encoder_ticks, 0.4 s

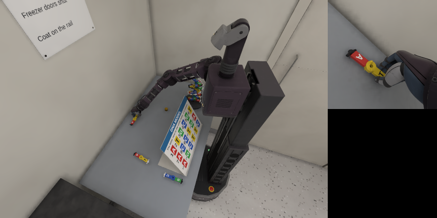R joints 60 21 -105 52 32 -39 87, 601 -158 772, 0 0 -100, 97 -24 0, 14, tips 12 25 104, 19 52 105, 5 52 105, -8 34 53, -18 33 48. Torso joints 757. Base. Camera 225 573 1752, 12 -64 -76, -99 -14 -5
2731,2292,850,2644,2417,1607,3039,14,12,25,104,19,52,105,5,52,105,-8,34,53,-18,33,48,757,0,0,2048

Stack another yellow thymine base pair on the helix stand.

2799,2371,837,2807,2432,1547,3031,0,14,44,98,18,41,102,5,44,102,-8,33,50,-17,33,46,757,0,0,2048
